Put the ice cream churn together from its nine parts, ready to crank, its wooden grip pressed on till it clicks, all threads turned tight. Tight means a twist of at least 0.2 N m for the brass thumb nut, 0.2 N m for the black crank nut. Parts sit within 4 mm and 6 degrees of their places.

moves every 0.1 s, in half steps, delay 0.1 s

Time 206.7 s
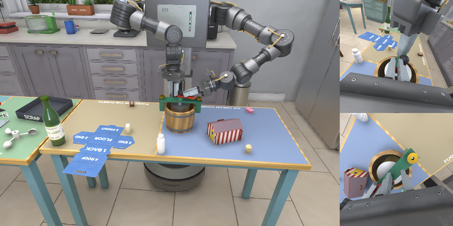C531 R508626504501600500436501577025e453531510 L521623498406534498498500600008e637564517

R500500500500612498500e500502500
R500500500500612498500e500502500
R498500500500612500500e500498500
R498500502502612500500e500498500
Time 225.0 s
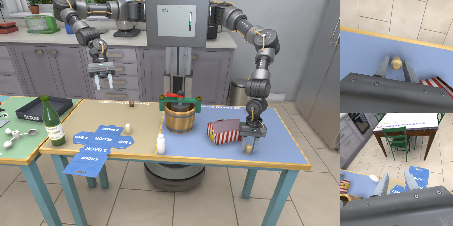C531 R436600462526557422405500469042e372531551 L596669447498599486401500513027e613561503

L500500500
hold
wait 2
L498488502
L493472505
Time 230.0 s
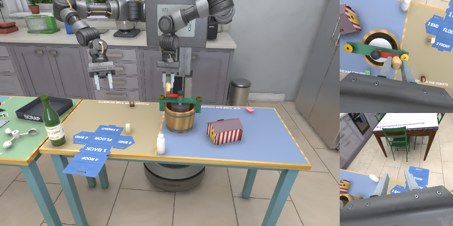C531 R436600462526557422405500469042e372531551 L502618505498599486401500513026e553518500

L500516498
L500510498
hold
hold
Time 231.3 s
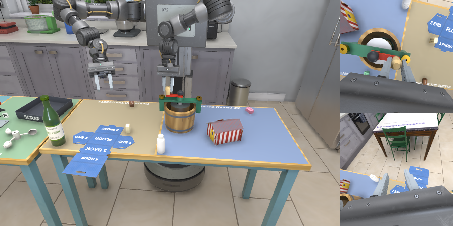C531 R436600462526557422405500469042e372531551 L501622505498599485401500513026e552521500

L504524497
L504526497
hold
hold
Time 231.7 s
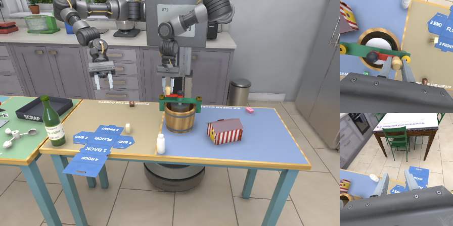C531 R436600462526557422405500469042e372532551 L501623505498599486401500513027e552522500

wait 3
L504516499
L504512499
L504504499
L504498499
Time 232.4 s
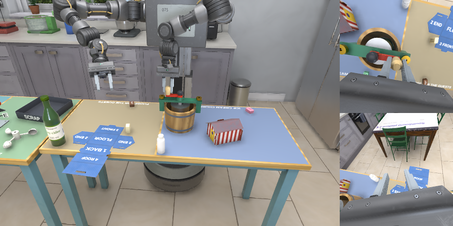C531 R435600462526557422405500469042e372532551 L501623505498599486401500513026e552522500

L504494499
L502492502
L502492502
hold
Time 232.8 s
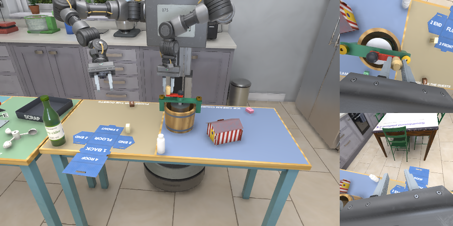C531 R436600462526557422405500469042e372531551 L502622505498599486401500513026e553522500

hold
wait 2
L500500500
L500502500
L500504502
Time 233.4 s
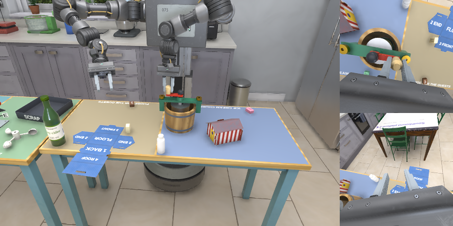C531 R436600462526557422405500469042e372531551 L502622505498599487401500513026e553522500

L502504502500500500515
hold
L502500500
L500500500
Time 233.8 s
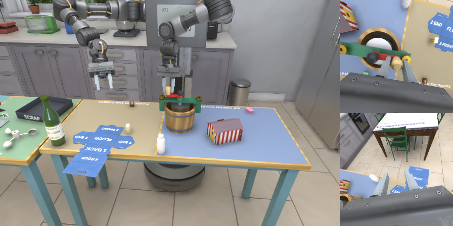C531 R436600462526557422405500469042e372531551 L502623505498599487401500513041e553522500

hold
hold
L500496500
L500490500
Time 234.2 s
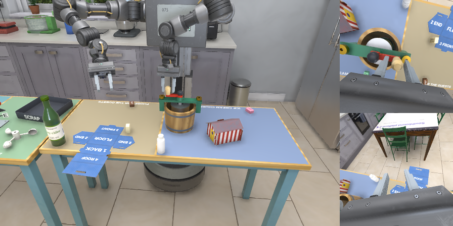C531 R436600462526557422405500469042e372531551 L502623505498599487401500513041e553522500

L500480500
L500470502
L500462500
L502460500
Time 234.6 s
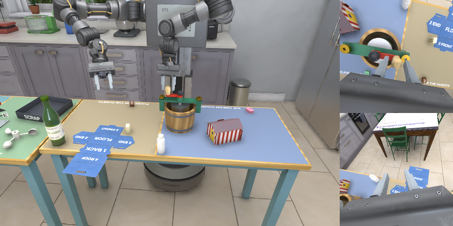C531 R436600462526557422405500469042e372531551 L502618505498599487401500513041e554518500

L501468496
L499478492
L498490490
L499498492
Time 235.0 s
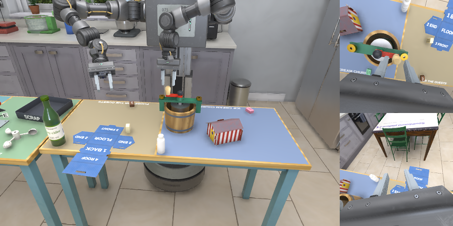C531 R436600462526557422405500469042e372531551 L502613504498599487401500513041e555515501

L499502496
hold
L500500500
L500500500500500500460
hold
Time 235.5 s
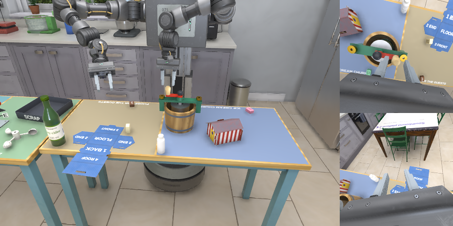C531 R436600462526557422405500469042e372531551 L501613503498599487401500513041e555515501

hold
hold
hold
hold
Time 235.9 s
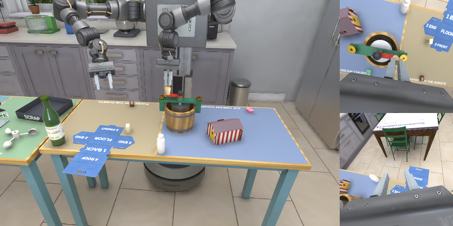C531 R436600462526557422405500469042e372531551 L501613503498599487401500513000e555515501

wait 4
L500502500
L500506500
L500512500
L500516500498500500500
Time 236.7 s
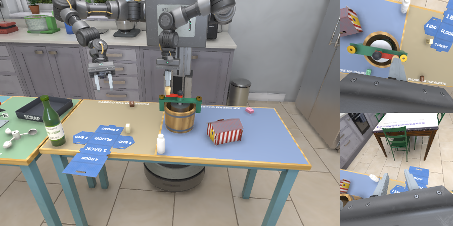C531 R436600462526557422405500469042e372531551 L501613503498599487401500513000e555516501

L500518500
L502518500
L502522500
L502528500
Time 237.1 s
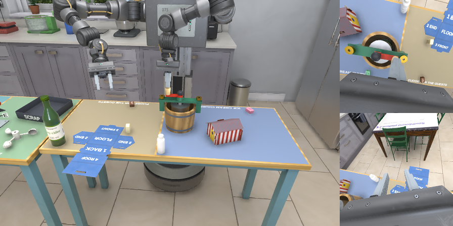C531 R436600462526557422405500469042e372531551 L501615503498599485401500513000e554517500

L502530498
L502532498
Le492516499
hold
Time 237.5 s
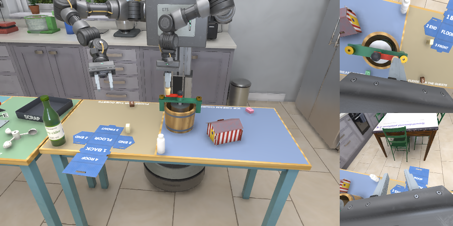C531 R436600462526557422405500469042e372532551 L501615503498599485401500513000e554517501

L502532498500500500500
hold
hold
L502530498502500500500
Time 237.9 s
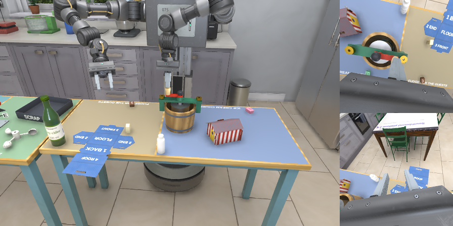C531 R436600462526557422405500469042e372532551 L501615503498599485401500513000e554516501

R499502494 L502526500
L502518500
L502508500502500500500
L502498500
L502490500502500500500
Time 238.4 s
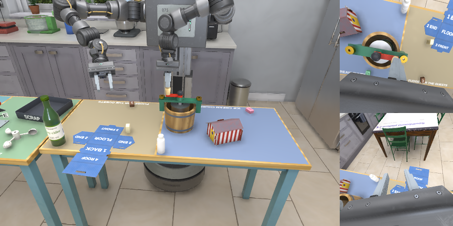C531 R436600462526557422405500469042e372532551 L501615503498599486401500513000e554516501

L502484502
L500486502
L500492502
L500496502500500500540
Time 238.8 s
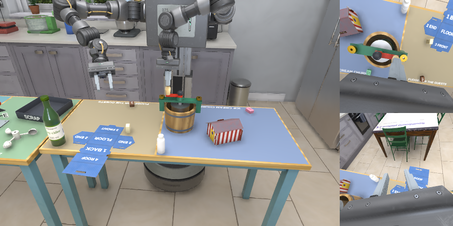C531 R436600462526557422405500469042e372531551 L501612504498599486401500513000e554514501

L501498504500500500540
L503498506500500500540
L503502508500500500531
L503506508
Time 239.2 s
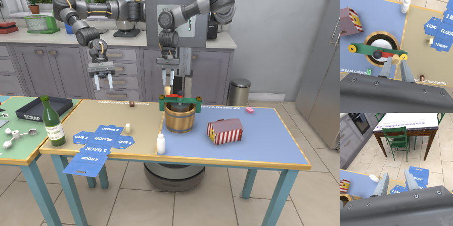C531 R436600462526557422405500469042e372531551 L502612505498599486401500513041e554514501

L501516506
L501524504
L500528502
L500528500
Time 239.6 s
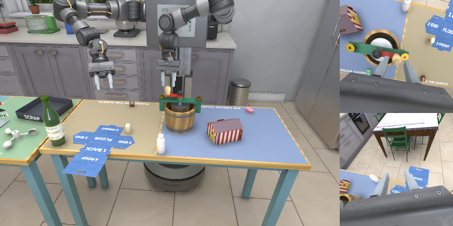C531 R436600462526557422405500469042e372531551 L502616505499599486401500513041e553517501

L498526500
L500524500
L500518502
L500512500
